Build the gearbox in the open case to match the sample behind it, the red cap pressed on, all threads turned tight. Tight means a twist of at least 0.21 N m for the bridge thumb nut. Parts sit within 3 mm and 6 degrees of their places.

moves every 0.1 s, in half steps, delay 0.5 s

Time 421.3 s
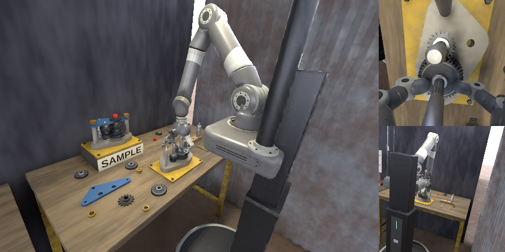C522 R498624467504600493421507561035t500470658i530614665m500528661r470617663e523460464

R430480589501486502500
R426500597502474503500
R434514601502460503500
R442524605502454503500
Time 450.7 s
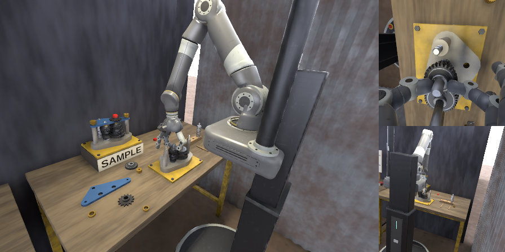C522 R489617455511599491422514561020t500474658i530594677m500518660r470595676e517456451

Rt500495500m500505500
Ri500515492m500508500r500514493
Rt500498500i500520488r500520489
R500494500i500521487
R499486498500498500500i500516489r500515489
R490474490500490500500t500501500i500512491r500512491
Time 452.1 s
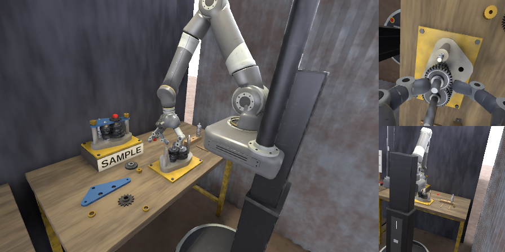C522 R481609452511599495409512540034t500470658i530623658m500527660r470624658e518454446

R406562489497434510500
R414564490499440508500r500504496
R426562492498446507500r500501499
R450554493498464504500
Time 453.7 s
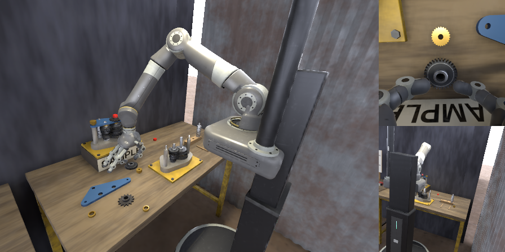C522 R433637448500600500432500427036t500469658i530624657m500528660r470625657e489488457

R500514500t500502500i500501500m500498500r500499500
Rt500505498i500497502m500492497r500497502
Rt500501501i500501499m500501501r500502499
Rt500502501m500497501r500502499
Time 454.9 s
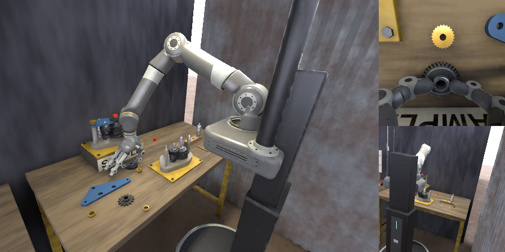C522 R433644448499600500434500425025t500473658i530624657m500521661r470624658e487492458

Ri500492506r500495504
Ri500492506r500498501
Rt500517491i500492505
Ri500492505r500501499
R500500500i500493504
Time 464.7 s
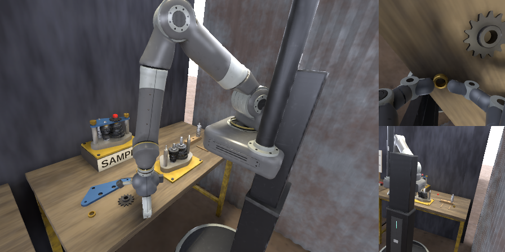C522 R470645380500600500471500596019t500476658i530623659m500518660r470625657e488479387

Rt500506497i500491507m500492496r500491507
Ri500492506r500491507
Ri500492505r500492505
Ri500492505r500492505
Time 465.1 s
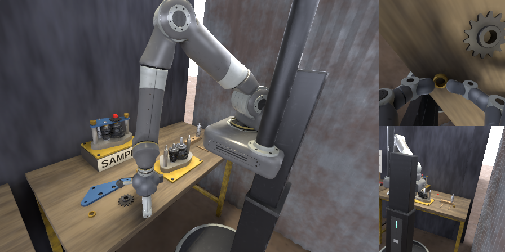C522 R470645380500600500471500596018t500476658i530622660m500517660r470624658e488478387

hold
R500494500i500492505r500492505
R502484503
R505464516500496500500i500494503r500493504
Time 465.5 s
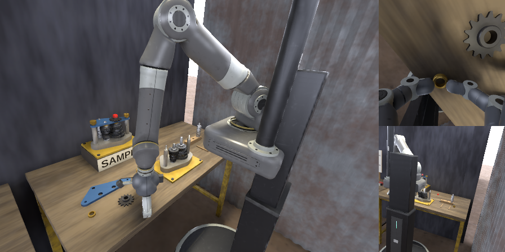C522 R470645380500600500471500596018t500476658i530612667m500517660r470613667e488478387

R508444534500490500500
R515430562500482500500i500497501
R520424585499476498500i500496502r500498501e542432594
R523426596499474498500e548434605
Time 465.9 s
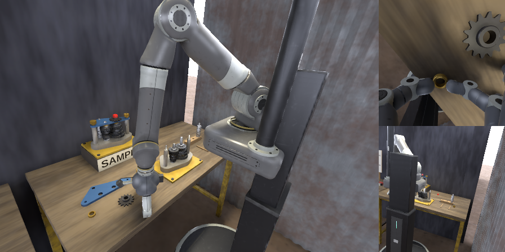C522 R470643380500600500471500596018t500476658i530605672m500517660r470605672e489477387

R524430600500474500500i500496502r500498501
R524432597500474500500
R526436596500474497500e572452571
R527440601500478497500e574458547
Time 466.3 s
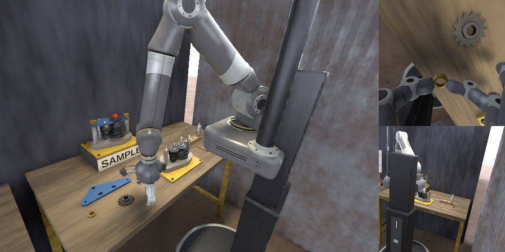C522 R473630390500600500461500592018t500476658i530600674m500517660r470600674e497463400

R527442601502482499500e573462540
R529450604502484499500e568470543
R528458609500486497500e560480542
R527474608500488497500e542490538
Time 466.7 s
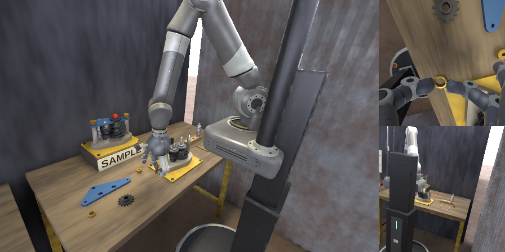C522 R478614412499600500443500582018t500476658i530596676m500517660r470599675e512451419

R524490597500490500500
R518510569502494499500
R508524540502498499500
R502520516
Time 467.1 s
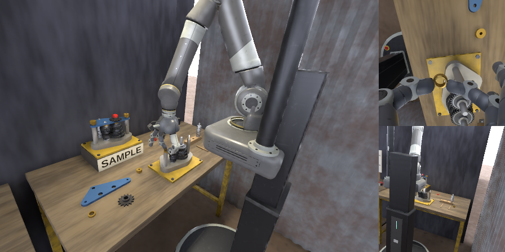C522 R485602435499600500432500573018t500476658i530596676m500517660r470598675e528444429

R500508503
hold
hold
R500508500
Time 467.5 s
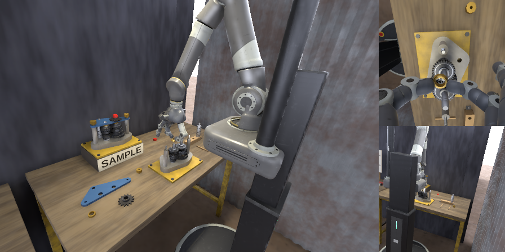C522 R490602453500600499427500569018t500476658i530596676m500517660r470598675e530445437

R501516502
R501518502
R498518501
R500522500
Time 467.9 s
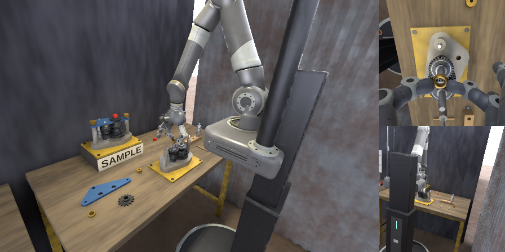C522 R489604454500600500427500569018t500476658i530596676m500517660r470598675e528445438

R500526500
R500524500
R500520500
R500510500
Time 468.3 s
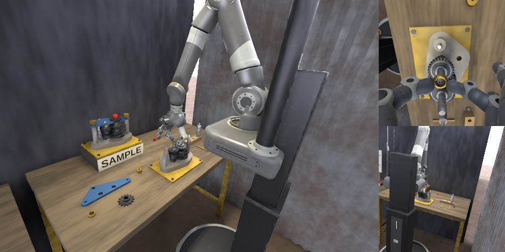C522 R490607454500600500427500569018t500476658i530596676m500517660r470598675e525447440

hold
hold
Rt500505498i500499500m500494498r500499500
R500498500t500502499m500498499
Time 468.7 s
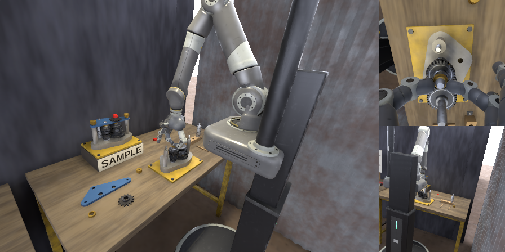C522 R489612454500600500427500569018t500476658i530596676m500517660r470598675e520451442

Rt500499500i500501500m500501500r500501500
Rt500497500i500501500m500502500r500501500
Rt500496500m500504500
Rt500493500i500509495m500509500r500508495
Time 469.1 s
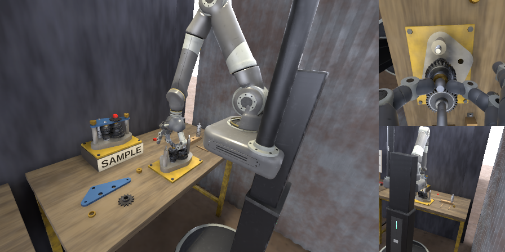C522 R489613454500600500427500569018t500476658i530596676m500517660r470598675e520451442

Rt500496500i500517490r500514491
R500498500i500517490r500515490
R500492500i500516489r500516489
R498484497500498500500i500514490r500513490
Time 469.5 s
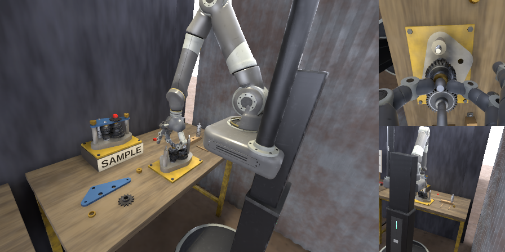C522 R489613454500600500427500569020t500475658i530596676m500518660r470599675e520451442

R488470481500496500500i500511491r500510492
R474460462500492500500
R453466435500486500500i500503497
R434482414500482500500m500501500
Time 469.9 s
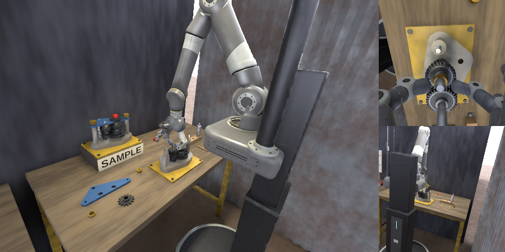C522 R489613454500600500427500569033t500471658i530611667m500526660r470612667e521450441

R425500406500480500500r500501499
R424516404499480498500
R425526406499480498500
R427532408500482500500
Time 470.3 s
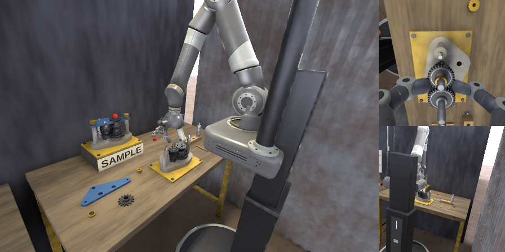C522 R485606448500600500424500565033t500470658i530623658m500527660r470623658e524446434

R428534409500482503500
R428536409500482503500
R428538409498482501500
R428540409498482501500
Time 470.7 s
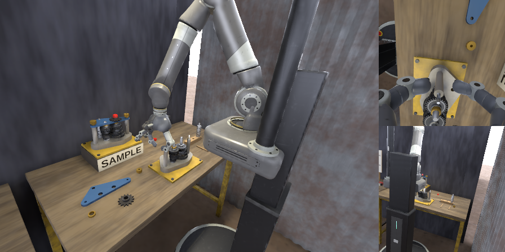C522 R469607428501600500415501553034t500470658i530624657m500528660r470624657e512451425

R429540411500482503500
R430542412500482503500
R430544412500482503500
R430548415500482503500
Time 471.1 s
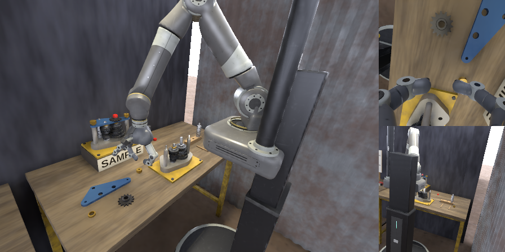C522 R452615407501600500408501540034t500470658i530624657m500528660r470624657e498461416

R434552420500484503500
R444552430498486501500
R462548454498490501500
R480540477500496503500
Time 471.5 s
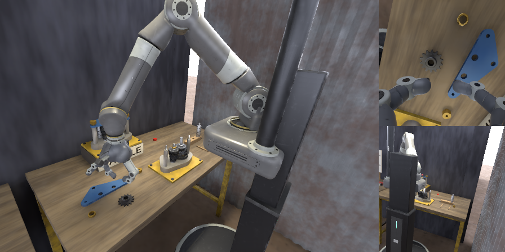C522 R436624387501600500404501527034t500470658i530624657m500528661r470624657e486475405

R492522493
hold
hold
hold
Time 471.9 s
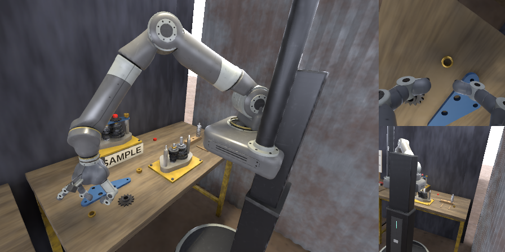C522 R423636370501600500401501515034t500470658i530624657m500528661r470624657e477491396

hold
R501500502
R501508502
R501514502
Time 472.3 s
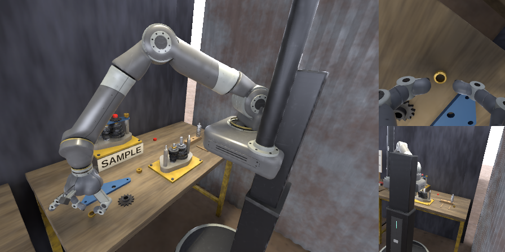C522 R421640368500600501401500514034t500470658i530624657m500528661r470624657e477494395

R501516502
R500514500498498501500m500499499
R500512500t500503499i500498502m500496498r500498502
R501510502t500501500i500501500m500499500r500501500
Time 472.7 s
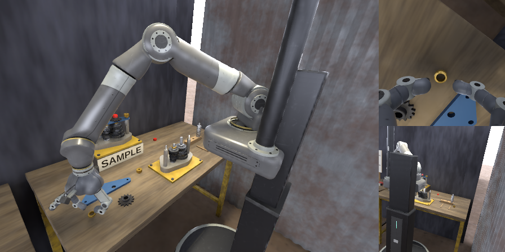C522 R421641369500600500401500515034t500470658i530624657m500528661r470624657e476494395

R501506502t500502499i500499501m500497499r500499501
Rt500503499i500494505m500495499r500495504
R500500500t500505498i500493506m500493497r500491508
Rt500504500i500502498m500496501r500503497
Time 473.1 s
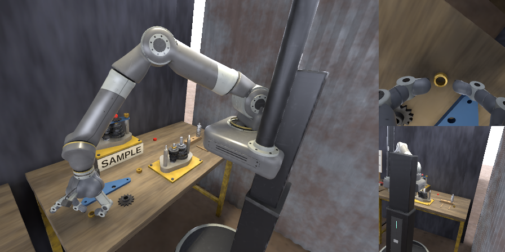C522 R421644369500600500401500514033t500471658i530624657m500527660r470624657e475496395

Rt500503501i500505496m500497502
Rt500502501m500498502
Rt500503501m500496501
Rt500504500m500495500
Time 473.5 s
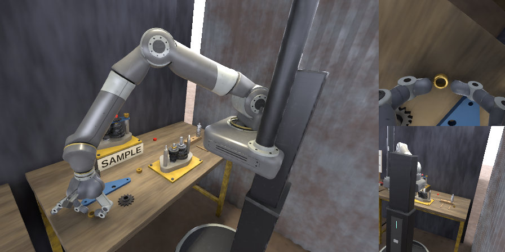C522 R421645369500600500401500514025t500474657i530620661m500522658r470617663e475497395

Rt500501500m500499500
Rt500501498i500499501m500497498r500499501
Rt500503497i500496503m500494496r500494505
Rt500505497i500492507m500492496r500493506
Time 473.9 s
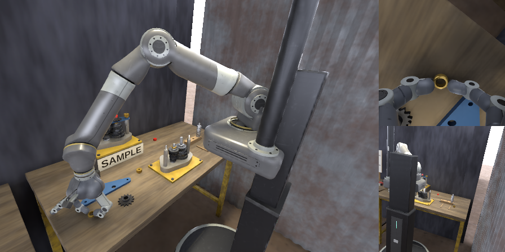C522 R421645369500600500401500514019t500476658i530625657m500518660r470624657e475497395

Ri500492507r500492506
Ri500492506r500492506
Ri500492506r500492506
Ri500492506r500492505
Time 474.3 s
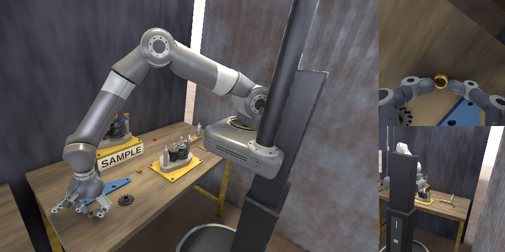C522 R421645369500600500401500514018t500476658i530624658m500518660r470623658e475497395

Ri500492505r500492505
Rr500492505
R503496500i500497502r500492505
R503492500i500494503r500492505
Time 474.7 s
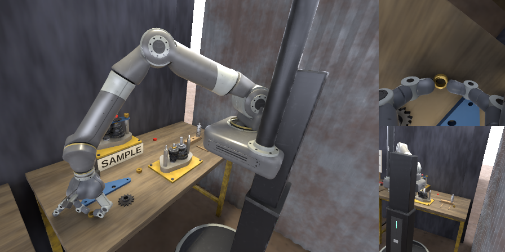C522 R421645369500600500401500514018t500476658i530613666m500518660r470613666e475497395

R505478506i500494504r500492505
R509460516i500496502r500493504
R520444535500502500500i500496502
R537438558500504500500i500498501
